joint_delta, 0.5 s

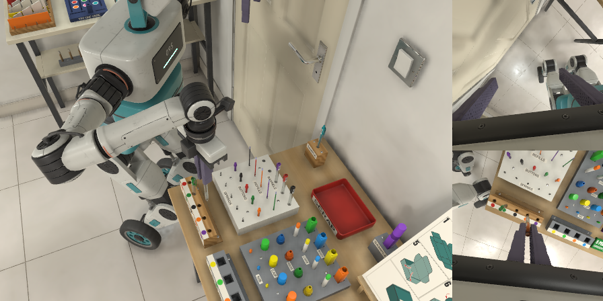R joints 140 64 -115 103 -65 105 -19, 394 -351 211, 1 0 -100, 84 -55 0, 9. L joints -8 125 43 110 -45 103 -139, 316 306 285, 0 0 -100, 0 -100 0, 128. Torso joints 271. Base. Camera 618 -839 988, -20 59 -78, 95 33 0

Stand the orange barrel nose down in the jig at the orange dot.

R477558440569443435648491 L500500500501499500500500 B500500500
